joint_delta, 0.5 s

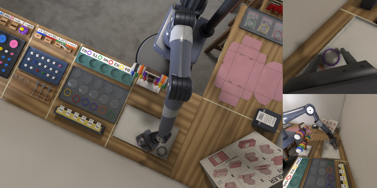R joints -16 74 58 122 -35 94, 729 80 28, 53 -35 -77, -54 -84 1, 73. Torso joints 541. Base. Camera 512 -11 1108, -6 -4 -100, -41 91 -1

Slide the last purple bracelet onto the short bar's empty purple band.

R500513494489505513486
